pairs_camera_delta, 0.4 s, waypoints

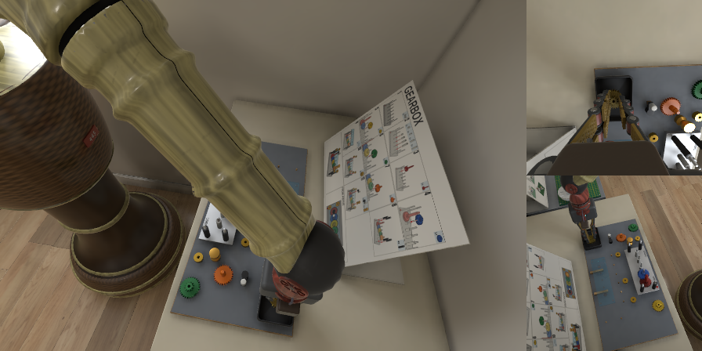R 33 251 513, -7 57 82, -99 -17 4, 17. Base. Camera 606, 6 -57 -82

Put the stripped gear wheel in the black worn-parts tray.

position x=+0 y=+1 z=+1 rotation rx=+0.0 ry=-0.1 rz=+0.1 grip=+12 | base forward=+0 left=+0 turn_left=+0.0
